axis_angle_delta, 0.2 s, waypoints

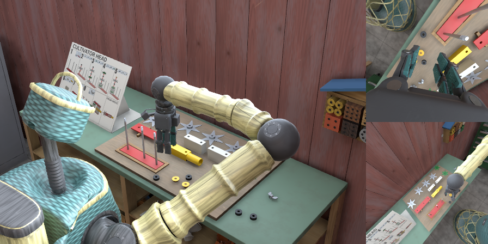R 532 -4 162, 0 0 -100, 95 32 0, 45. Camera -588 -949 1194, 67 52 -54, 60 -80 -3

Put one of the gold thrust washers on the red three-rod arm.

position: -0.7 -3.9 -7.9; rotation: -0.11 0.04 0.99 4.2; gripper: 4.4
